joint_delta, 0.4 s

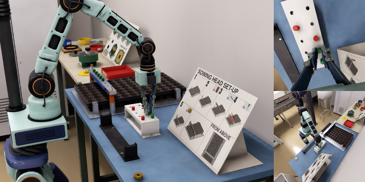R joints 8 20 -8 111 3 50 -108, 458 -110 972, 0 0 -100, 100 1 0, 14. Torso joints 349. Base. Camera -147 -1669 1656, 31 89 -34, 94 -35 -4

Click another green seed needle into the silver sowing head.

R500497500498499505501486 B500500500
